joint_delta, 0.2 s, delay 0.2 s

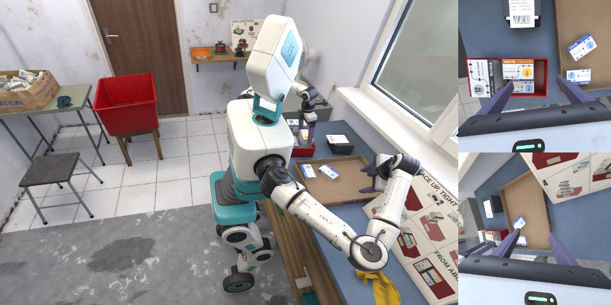R joints 79 58 -59 108 -77 84 72, 466 -177 226, 15 48 -86, -34 -80 -50, 78. L joints 91 62 -84 125 -93 92 64, 405 247 144, 16 0 -99, 1 -100 0, 116. Torso joints 338. Base. Camera -185 -707 955, 12 72 -68, 99 -15 1

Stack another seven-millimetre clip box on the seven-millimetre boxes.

R503499501498503503500500 L501288464401454510740500 T497 B500500500
